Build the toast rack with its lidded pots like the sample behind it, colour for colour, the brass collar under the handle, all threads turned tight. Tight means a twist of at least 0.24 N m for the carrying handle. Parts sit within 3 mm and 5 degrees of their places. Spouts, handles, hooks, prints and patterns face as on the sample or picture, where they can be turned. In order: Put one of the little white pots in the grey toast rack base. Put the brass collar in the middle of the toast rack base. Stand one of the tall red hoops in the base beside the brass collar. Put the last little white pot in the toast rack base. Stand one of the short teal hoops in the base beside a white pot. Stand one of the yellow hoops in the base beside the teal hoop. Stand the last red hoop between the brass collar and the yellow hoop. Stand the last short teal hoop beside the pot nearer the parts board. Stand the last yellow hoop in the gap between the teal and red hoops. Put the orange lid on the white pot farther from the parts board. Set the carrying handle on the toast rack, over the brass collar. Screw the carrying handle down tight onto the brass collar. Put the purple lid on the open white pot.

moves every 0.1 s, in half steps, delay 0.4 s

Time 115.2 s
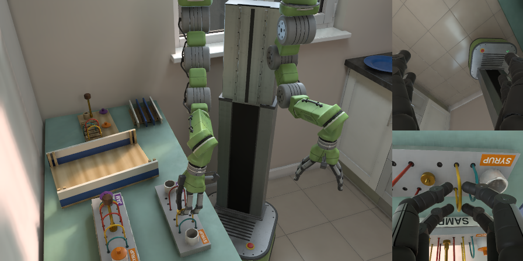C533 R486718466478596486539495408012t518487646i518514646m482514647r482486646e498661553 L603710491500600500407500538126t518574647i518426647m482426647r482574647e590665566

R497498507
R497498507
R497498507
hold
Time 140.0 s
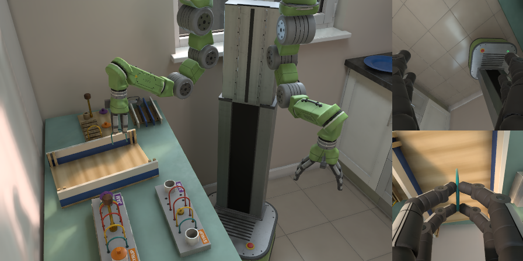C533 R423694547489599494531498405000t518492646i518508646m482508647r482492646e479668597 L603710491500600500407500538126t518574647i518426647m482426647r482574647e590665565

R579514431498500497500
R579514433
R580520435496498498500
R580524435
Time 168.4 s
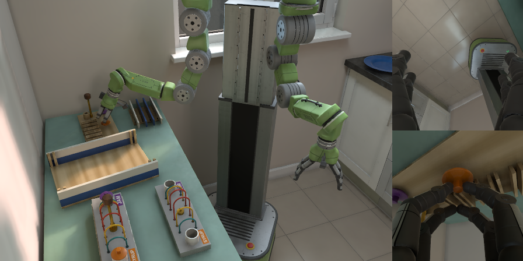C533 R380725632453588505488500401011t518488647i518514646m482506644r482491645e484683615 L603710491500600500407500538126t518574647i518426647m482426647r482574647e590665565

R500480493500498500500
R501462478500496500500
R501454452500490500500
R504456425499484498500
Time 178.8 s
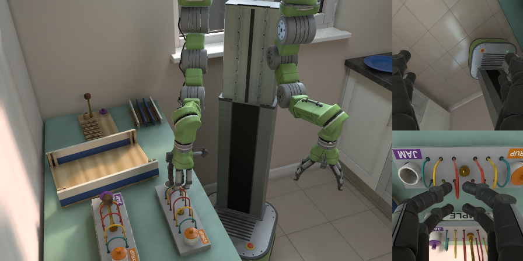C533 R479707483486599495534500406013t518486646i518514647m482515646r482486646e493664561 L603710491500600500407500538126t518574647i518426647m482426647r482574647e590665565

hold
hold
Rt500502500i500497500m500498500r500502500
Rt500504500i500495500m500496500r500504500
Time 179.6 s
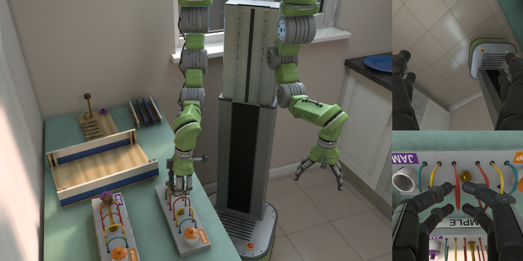C533 R479712483487599495534500406009t518488646i518512647m482513646r482488646e493666562 L603710491500600500407500538126t518574647i518426647m482426647r482574647e590665565

Rt500501500i500497499m500498500r500502500
Rt500504498i500492496m500494497r500506497
Rt500506497i500488494m500489495r500510495
Rm500490495
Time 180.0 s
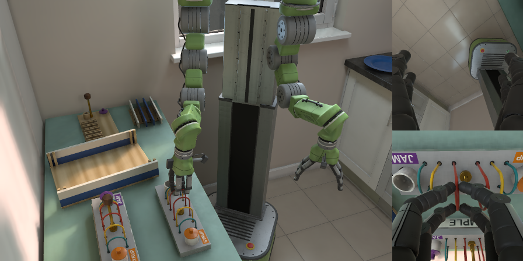C533 R479712483487599495534500406002t518491647i518509648m482509647r482491647e493666562 L603710491500600500407500538126t518574647i518426647m482426647r482574647e590665565

Rt500506497
Ri500490496
Rm500492496
hold
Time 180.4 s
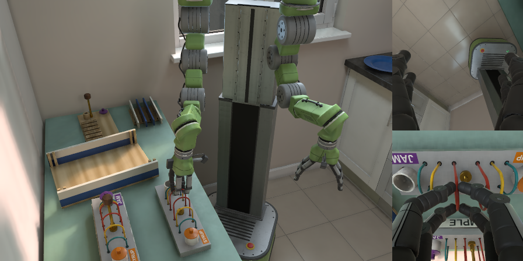C533 R479713483487599495534500406000t518491646i518508647m482508646r482491647e493666562 L603710491500600500407500538126t518574647i518426647m482426647r482574647e590665565

R498498504
R497498507500498500500
R498498508500496500500
R498498508500496500500
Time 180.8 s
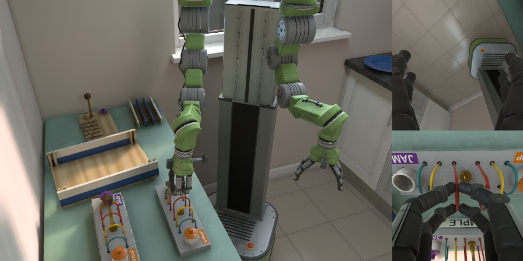C533 R479713483487599495534500406000t518492646i518508647m482508646r482491646e493666562 L603710491500600500407500538126t518574647i518426647m482426647r482574647e590665565

R498498508500496500500
R497498507t500504499i500492497m500494498r500508497
Rt500501499i500497499m500498499r500503499
Rt500499500i500501500m500501500r500499500
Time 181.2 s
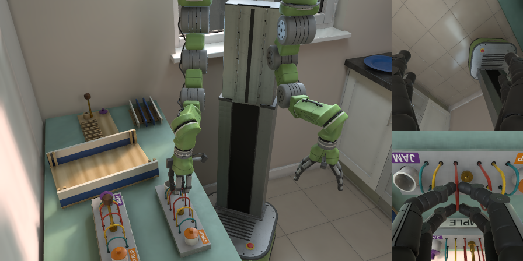C533 R479712484487599495535500406000t518492646i518508647m482508646r482491647e493667563 L603710491500600500407500538126t518574647i518426647m482426647r482574647e590665565

Rt500499500i500501500m500502500
Rt500498500i500502500m500502500r500499500
Rt500497500i500502500m500502500r500498500
Rt500498500i500502500m500502500
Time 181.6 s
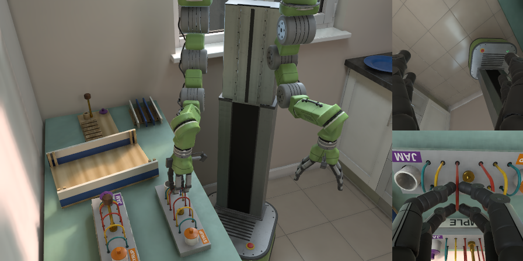C533 R479712485487599495536500407003t518491646i518509647m482508646r482490647e493667563 L603710491500600500407500538126t518574647i518426647m482426647r482574647e590665565

Ri500503500m500502500r500498500
Rt500499500m500502500
Rm500502500
hold
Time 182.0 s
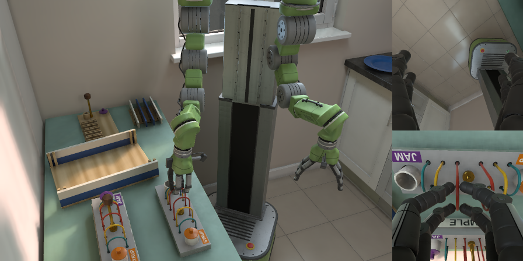C533 R479712485487599495537500407008t518488646i518511647m482511646r482488647e493667563 L603710491500600500407500538126t518574647i518426647m482426647r482574647e590665565

Ri500500499
hold
hold
R499498505
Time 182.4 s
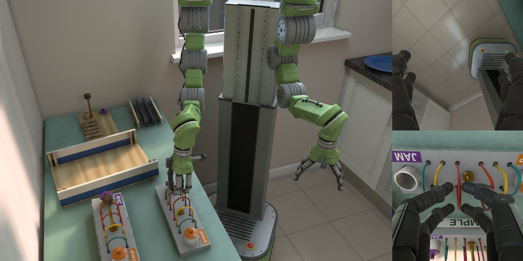C533 R479712485487599495537500407011t518487646i518514647m482513646r482487647e493667563 L603710491500600500407500538126t518574647i518426647m482426647r482574647e590665565

R498498508
hold
R499500505
hold
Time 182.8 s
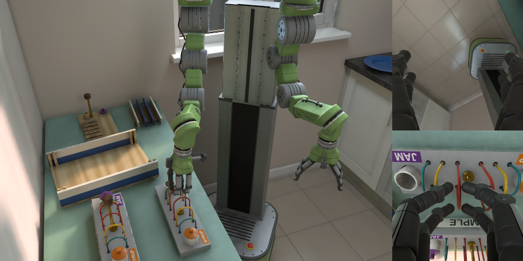C533 R479712485487599495537500407010t518487646i518513646m482513646r482487647e493667563 L603710491500600500407500538126t518574647i518426647m482426647r482574647e590665565

hold
R499498503
hold
R499496503
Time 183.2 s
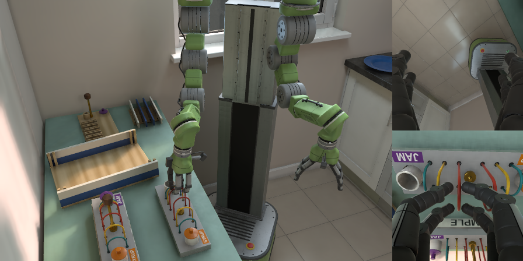C533 R478713486487599495537500407010t518487646i518513646m482513646r482487647e493667564 L603710491500600500407500538126t518574647i518426647m482426647r482574647e590665565

R500488500
R500480500
R500472500
R496466505
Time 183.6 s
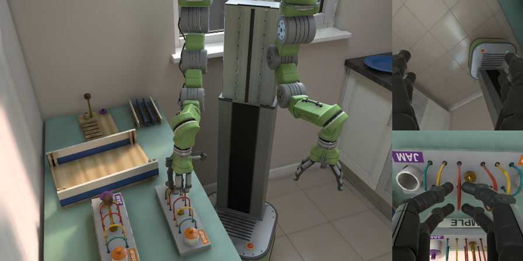C533 R478712486487599495537500407010t518487646i518513646m482513646r482487647e493667564 L603710491500600500407500538126t518574647i518426647m482426647r482574647e590665565

R485458518500498500500
R468456536500496500500
R447460556501494497500
R433470574501494497500
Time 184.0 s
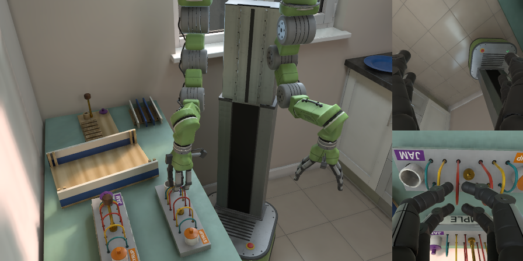C533 R478707485487599495537500407010t518487646i518513646m482513646r482487647e493666563 L603710491500600500407500538126t518574647i518426647m482426647r482574647e590665565

R425478581502494499500
R423484585503494498500
R423490585503492498500
R424492583502492499500t500497500i500503500m500503500r500497499
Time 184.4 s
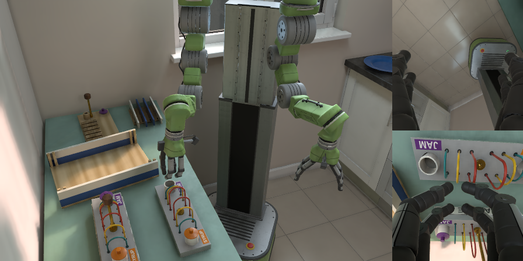C533 R469699496489599494540499408010t518487646i518513646m482513646r482487647e489666570 L603710491500600500407500538126t518574647i518426647m482426647r482574647e590665565

R423492585502494499500t500491500i500509500m500509500r500491499
R423494585503494498500t500491500r500491500
R424496586504494500500
R425496585503494501500
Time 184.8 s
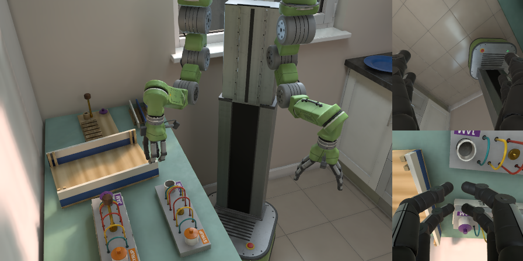C533 R453696514490599494545499411012t518486646i518514646m482514646r482486647e485667582 L603710491500600500407500538126t518574647i518426647m482426647r482574647e590665565

R426496587502494499500
R428496589502494499500
R430496589503494501500
R430496589503494501500
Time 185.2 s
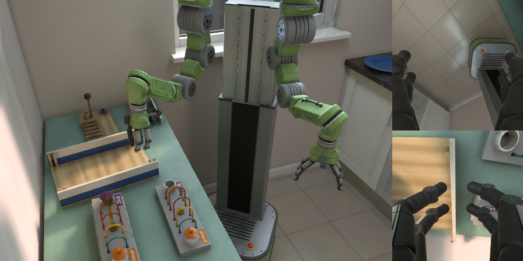C533 R437695532492600495549499413029t518477646i518522646m482522646r482478647e482666592 L603710491500600500407500538126t518574647i518426647m482426647r482574647e590665565

R433496590503494498500
R434498592503494498500
R436498591503494501500
R437496592503496501500
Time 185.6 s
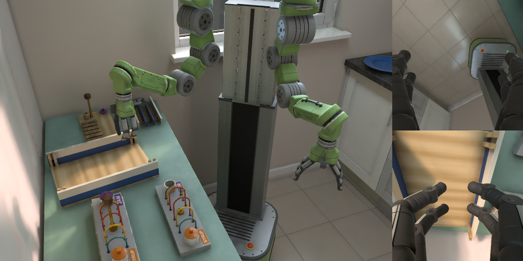C533 R422694551493600495553499415029t518477646i518522646m482522646r482478647e480664599 L603710491500600500407500538126t518574647i518426647m482426647r482574647e590665565

R440494593502496499500
R441496595502494499500
R441496595503494501500
R441496595503494501500
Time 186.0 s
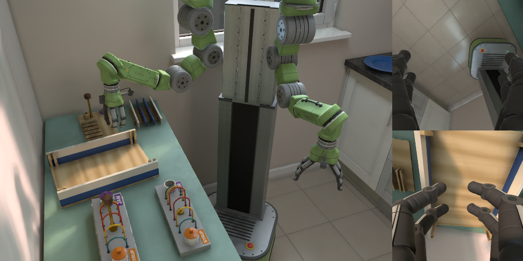C533 R408694570495600496557499418029t518477646i518522646m482522646r482478647e476661603 L603710491500600500407500538126t518574647i518426647m482426647r482574647e590665565

R443498595503494501500
R443498595503494501500
R444496597502494499500
R444496597502494499500
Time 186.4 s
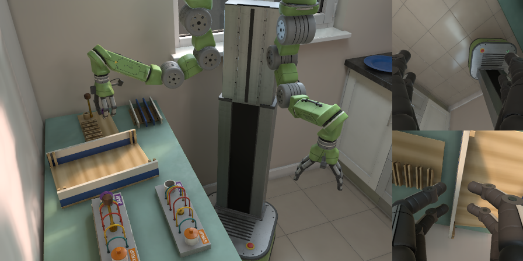C533 R396693591497600496560499420029t518477646i518522646m482522646r482478647e468658607 L603710491500600500407500538126t518574647i518426647m482426647r482574647e590665565

R444496597503494501500
R444498597503494501500
R446498596503494501500
R446498596503494501500
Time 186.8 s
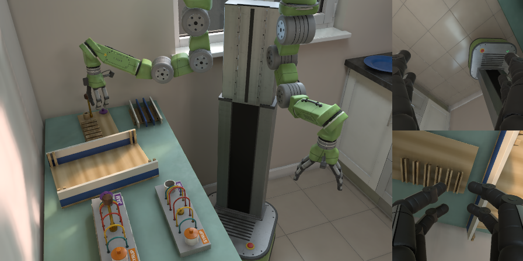C533 R384693611498600497564499423029t518477646i518522646m482522646r482478647e458654613 L603710491500600500407500538126t518574647i518426647m482426647r482574647e590665565

R446500596503494501500
R448504595503494501500
R449512590503492501500
R455520579503494501500
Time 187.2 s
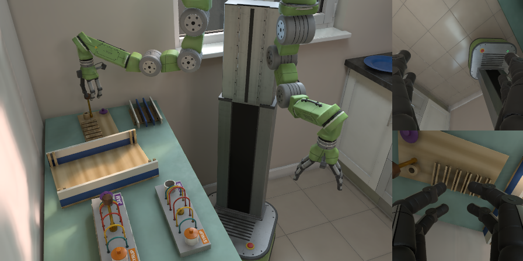C533 R372693632499600498568499426029t518477646i518522646m482522646r482478647e446649621 L603710491500600500407500538126t518574647i518426647m482426647r482574647e590665565

R467530557504496502500
R481534535
R494524513
R500506500501500502500
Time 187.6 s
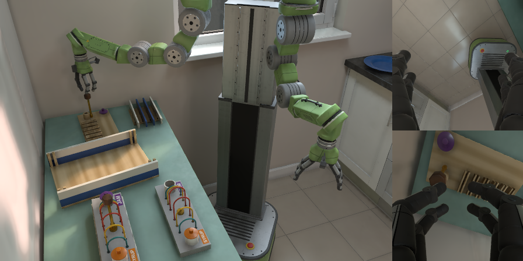C533 R361696652501600499571498430029t518477646i518522646m482522646r482478647e434642631 L603710492500600500407500538126t518574647i518426647m482426647r482574647e590665565

hold
hold
R503500501
hold
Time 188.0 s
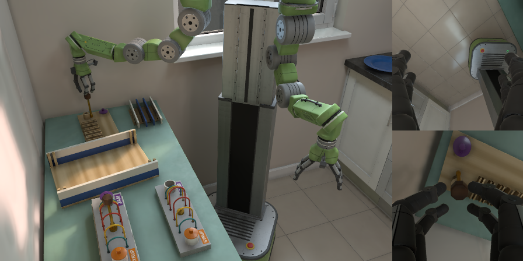C533 R358701657500600500572500431029t518477646i518522646m482522646r482478647e432642633 L603710492500600500407500538126t518574647i518426647m482426647r482574647e590665565

Re504472500
R504500500e503474498 Le500502500
hold
R504498500
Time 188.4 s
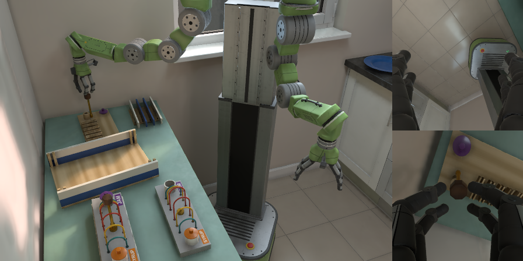C533 R358701656500600500572500431029t518477646i518522646m482522646r482478647e432642633 L603710492500600500407500538126t518574647i518426647m482426647r482574647e590665565

hold
hold
R504512502
R505526501
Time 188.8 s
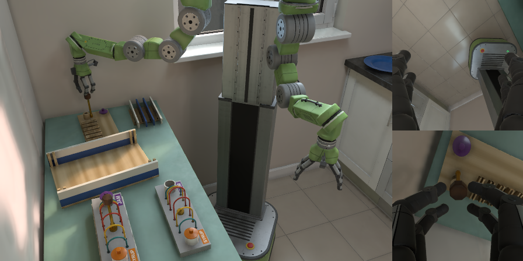C533 R359701656500600500572500431029t518477646i518522646m482522646r482478647e432639633 L603710492500600500407500538126t518574647i518426647m482426647r482574647e590665565

R505532501501502502500
R504528500
R504518500
hold
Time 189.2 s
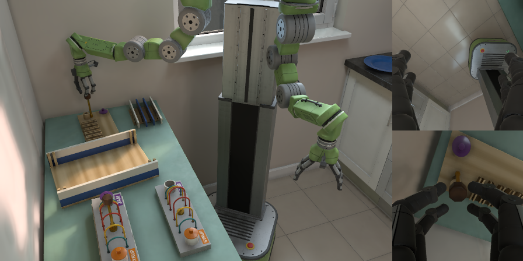C533 R359704656500600500572500431029t518477646i518522646m482522646r482478647e432640633 L603710492500600500407500538126t518574647i518426647m482426647r482574647e590665565

hold
Rt500502500i500498500m500498500r500503500
Rt500504500i500496500m500496500r500505500
Rt500504500i500496500m500496500r500505500
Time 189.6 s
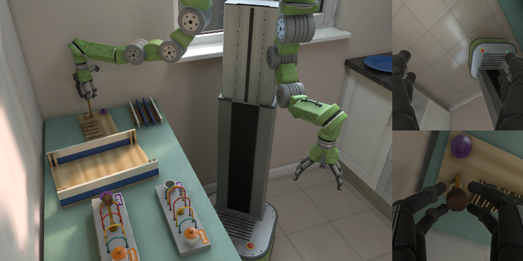C533 R359708656500600500571501430029t518477646i518522646m482522646r482478647e433642633 L603710492500600500407500538126t518574647i518426647m482426647r482574647e590665565

Rt500504500i500496500m500496500r500505500
Rt500504500i500496500m500496500r500505500
Rt500504500i500496500m500496500r500505500
Rt500504500i500496500m500496500r500505500
